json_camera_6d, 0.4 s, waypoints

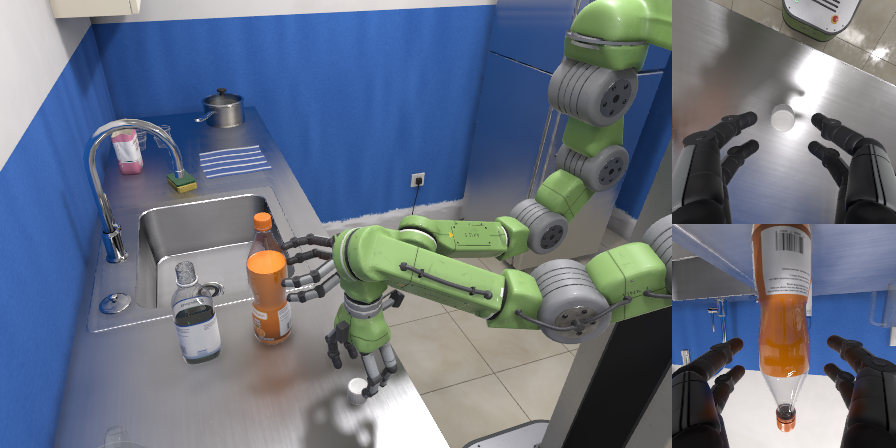R -88 90 910, -97 24 3, 11 53 -84, 94, tips 18 -53 146, 18 57 147, -18 57 147, -18 -57 147. L 41 256 818, -1 85 53, 62 42 -66, 60, tips 18 38 147, 18 -38 147, -18 -38 147, -18 38 147. Camera 1634, 0 -84 -54
{"right": {"position": [-0.088, 0.090, 0.910], "rotation": [0.216, 0.812, 0.542, 0.110, 0.532, -0.840], "gripper": 0.094, "thumb": [0.018, -0.053, 0.146], "index": [0.018, 0.057, 0.147], "middle": [-0.018, 0.057, 0.147], "ring": [-0.018, -0.057, 0.147]}, "left": {"position": [0.041, 0.256, 0.818], "rotation": [0.785, -0.328, 0.525, 0.619, 0.423, -0.662], "gripper": 0.060, "thumb": [0.018, 0.038, 0.147], "index": [0.018, -0.038, 0.147], "middle": [-0.018, -0.038, 0.147], "ring": [-0.018, 0.038, 0.147]}}

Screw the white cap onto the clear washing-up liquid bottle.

{"right": {"position": [-0.123, 0.096, 0.908], "rotation": [0.218, 0.812, 0.542, 0.111, 0.531, -0.840], "gripper": 0.087, "thumb": [0.018, -0.052, 0.147], "index": [0.018, 0.051, 0.147], "middle": [-0.018, 0.051, 0.147], "ring": [-0.018, -0.051, 0.147]}, "left": {"position": [0.041, 0.257, 0.817], "rotation": [0.785, -0.328, 0.525, 0.619, 0.422, -0.662], "gripper": 0.046, "thumb": [0.018, 0.031, 0.146], "index": [0.018, -0.030, 0.146], "middle": [-0.018, -0.030, 0.146], "ring": [-0.018, 0.030, 0.146]}}
